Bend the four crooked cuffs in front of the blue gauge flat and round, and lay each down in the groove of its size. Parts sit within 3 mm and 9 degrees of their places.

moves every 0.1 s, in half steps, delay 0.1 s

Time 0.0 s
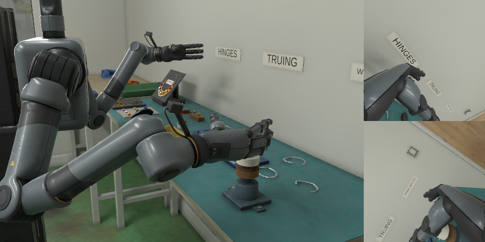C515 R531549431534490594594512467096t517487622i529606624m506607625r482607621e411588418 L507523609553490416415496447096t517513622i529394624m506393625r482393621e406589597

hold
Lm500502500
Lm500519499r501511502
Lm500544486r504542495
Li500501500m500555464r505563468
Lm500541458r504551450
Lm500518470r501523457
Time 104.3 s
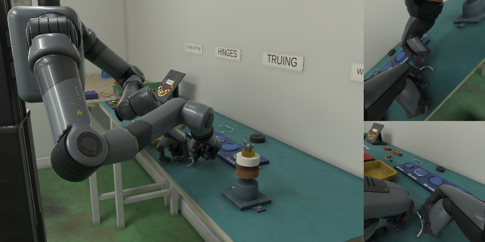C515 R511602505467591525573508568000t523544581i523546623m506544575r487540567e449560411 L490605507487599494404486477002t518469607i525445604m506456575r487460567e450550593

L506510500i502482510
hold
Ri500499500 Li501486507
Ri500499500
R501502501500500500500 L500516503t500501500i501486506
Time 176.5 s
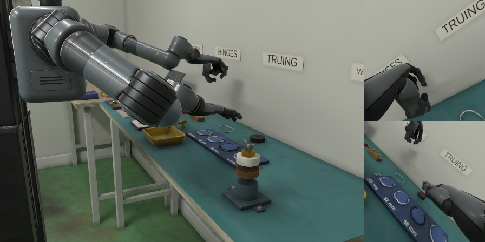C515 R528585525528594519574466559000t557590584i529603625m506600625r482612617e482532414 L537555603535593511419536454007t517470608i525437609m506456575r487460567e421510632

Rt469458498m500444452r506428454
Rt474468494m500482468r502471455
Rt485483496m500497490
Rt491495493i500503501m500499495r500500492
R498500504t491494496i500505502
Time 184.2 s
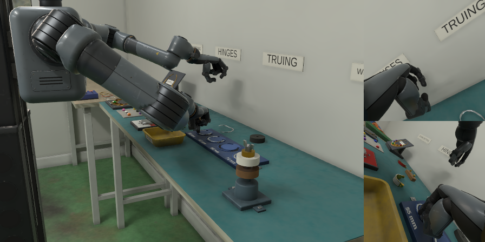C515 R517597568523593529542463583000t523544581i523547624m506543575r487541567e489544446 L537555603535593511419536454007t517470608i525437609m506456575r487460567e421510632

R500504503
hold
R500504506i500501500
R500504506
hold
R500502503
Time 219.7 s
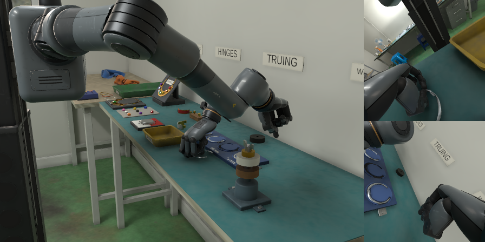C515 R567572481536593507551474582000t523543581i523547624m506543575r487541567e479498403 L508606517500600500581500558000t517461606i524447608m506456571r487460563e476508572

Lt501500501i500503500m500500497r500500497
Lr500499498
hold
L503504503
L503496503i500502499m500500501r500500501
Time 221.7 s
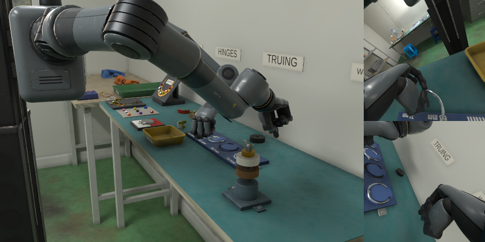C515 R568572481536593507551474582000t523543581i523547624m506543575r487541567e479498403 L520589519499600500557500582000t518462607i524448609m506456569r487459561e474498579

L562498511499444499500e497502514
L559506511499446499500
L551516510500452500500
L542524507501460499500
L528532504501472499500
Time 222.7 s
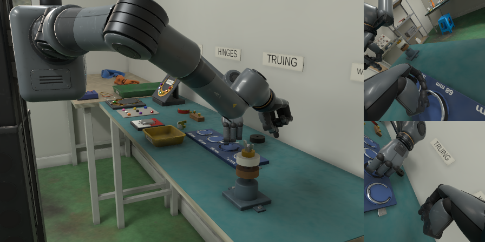C515 R568572481536593507551474582000t523543581i523547624m506543575r487541567e479498403 L537596522500600500505500600000t518462607i524448609m506456569r487459561e474505581

L499500499500500500500
L499502499501500501500
L499510496513504502500
L499518493524508502500
L500520494518504502500
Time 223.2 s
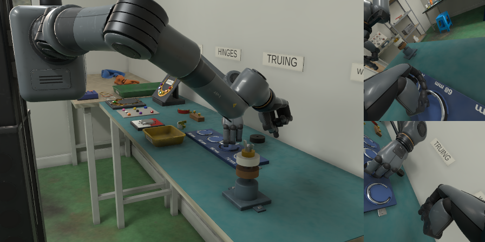C515 R568572481536593507551474582000t523543581i523547624m506543575r487541567e479498403 L537599522499600509508491599000t518462607i524448609m506456569r487459561e475505575

L500520497e499518490
L500516503501500499500e500522503
L500510503e499510501
hold
L500506500
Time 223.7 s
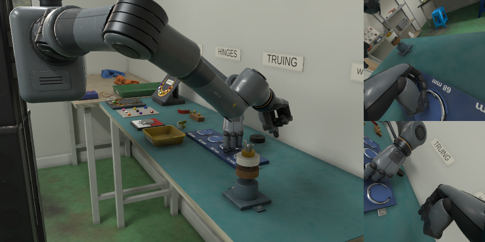C515 R568572481536593507551474582000t523543581i523547624m506543575r487541567e479498403 L537602522499599512508488599000t518462607i524448609m506456569r487459561e475508574

hold
hold
hold
L500502500t500498499i500501499
L500500500t500501500i500501500
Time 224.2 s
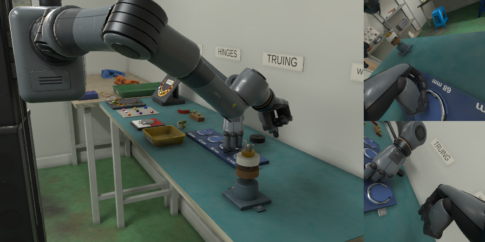C515 R568572481536593507551474582000t523543581i523547624m506543575r487541567e479498403 L537602522499599512508488599000t517462607i524448608m506456569r487459561e475509574

L501498501i500499500
L501496501t500502500i500498500
L500488500t500502500i500497500
L499478499t500504500i500496500
L501468499t500505500i501493500m500500503r500500503
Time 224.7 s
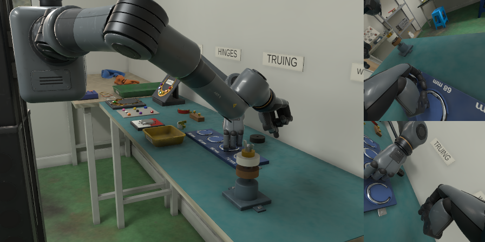C515 R568572481536593507551474582000t523543581i523547624m506543575r487541567e479498403 L537599522499599512508488599000t517465607i525445608m506456569r487459561e475506575

L500466500t500503500m500500504r500501504
L500474500m500500504r500501504
L500484500m500500503r500500503
L499492501r500500502
hold
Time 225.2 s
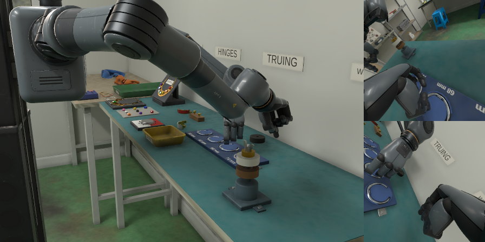C515 R568572481536593507551474582000t523543581i523547624m506543575r487541567e479498403 L537593522499599512508488599004t517468607i525439608m506456574r487460566e475502576

L500500500
hold
L500496500t500503501i500497501
L499474499494494497500t500509501i501491501
L497448497488486492500t500512501i501486501
L495430494481476485500t500514504i501484504
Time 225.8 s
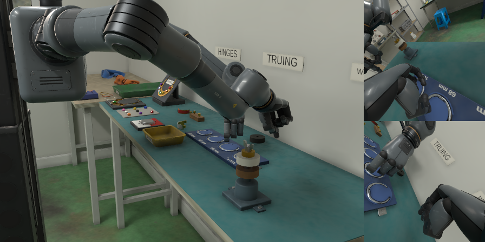C515 R568573481536593507551474582000t523543581i523547624m506543575r487541567e479498403 L537588521501600508502492600016t517476608i526431610m506456574r487460567e474497581

L493420490475466479500t500516509i501484509
L491416487473460476500t500512508
L491416484474460475500
L489420483478466474500
L489426483484472477500
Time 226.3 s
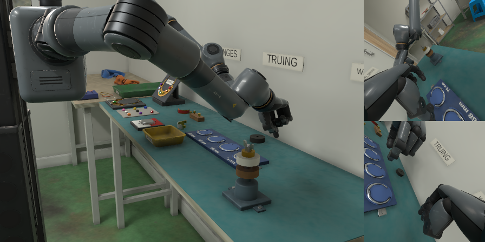C515 R568572481536593507551474582000t523543581i523547624m506543575r487541567e479498403 L536565517525596490469518594040t517492617i527415618m506456574r487460567e463485601

L492442486489480483500
L496456490493486490500
L499476496
L499494499499498499500
L500500500
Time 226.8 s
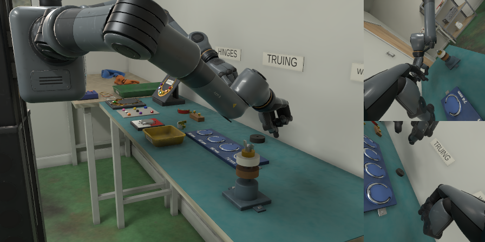C515 R568572481536593507551474582000t523543581i523547624m506543575r487541567e479498403 L535555514535593488461526588040t517492617i527415618m506456574r487460567e459479604

hold
hold
hold
hold
hold
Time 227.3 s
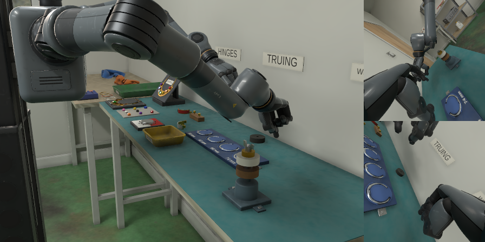C515 R568572481536593507551474582000t523543581i523547624m506543575r487541567e479498403 L535555514535593488461526588040t517492617i527415618m506456574r487460567e459480604

hold
hold
hold
hold
hold
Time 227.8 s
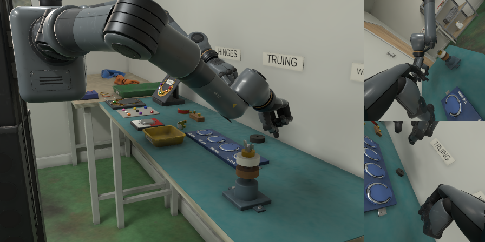C515 R568572481536593507551474582000t523543581i523547624m506543575r487541567e479498403 L535555515535593488461526588040t517492617i527415618m506456574r487460567e459480604

done
